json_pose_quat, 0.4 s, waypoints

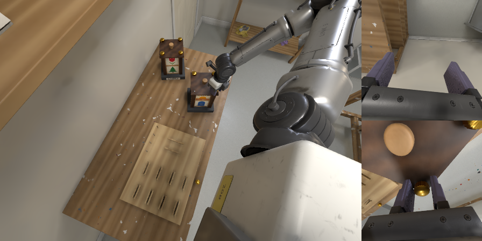R 221 -511 220, 0 0 -100, -40 -91 0, 32. L 279 518 287, 0 0 -100, 0 100 0, 94. Base. Head -62 68. Camera 186 -50 858, 17 -33 -93, -89 -46 0
{"right": {"position": [0.221, -0.511, 0.220], "rotation": [0.002, -0.978, 0.207, 0.001], "gripper": 0.032}, "left": {"position": [0.279, 0.518, 0.287], "rotation": [0.000, 0.000, 1.000, 0.000], "gripper": 0.094}, "base": [0.000, 0.000, 0.000], "head": [-1.088, 1.195]}

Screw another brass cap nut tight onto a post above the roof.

{"right": {"rotation": [0.002, -0.881, 0.474, -0.001], "gripper": 0.000}}
